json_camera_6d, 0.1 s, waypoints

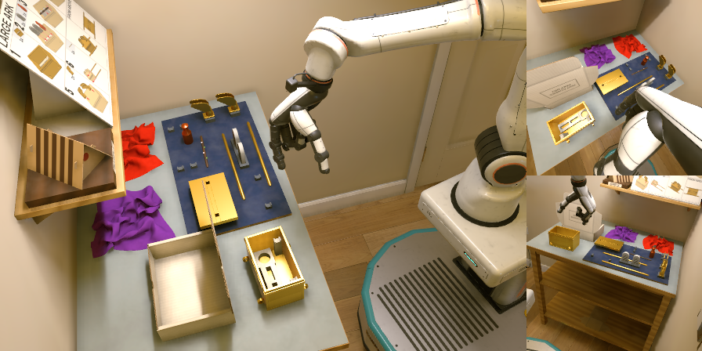R 87 -27 1170, 23 93 29, -66 -7 75, 79, tips 22 -2 176, 21 135 178, 8 62 105, -14 57 94, -30 55 85. Camera 1136, -6 -65 -76
{"arm": {"position": [0.087, -0.027, 1.170], "rotation": [-0.719, 0.360, -0.595, -0.657, -0.073, 0.750], "gripper": 0.079, "thumb": [0.022, -0.002, 0.176], "index": [0.021, 0.135, 0.178], "middle": [0.008, 0.062, 0.105], "ring": [-0.014, 0.057, 0.094], "little": [-0.030, 0.055, 0.085]}}

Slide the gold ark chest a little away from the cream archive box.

{"arm": {"position": [0.075, -0.008, 1.155], "rotation": [-0.598, 0.382, -0.705, -0.767, -0.017, 0.642], "gripper": 0.078, "thumb": [0.022, -0.003, 0.177], "index": [0.021, 0.135, 0.178], "middle": [0.008, 0.062, 0.106], "ring": [-0.014, 0.057, 0.093], "little": [-0.030, 0.055, 0.085]}}
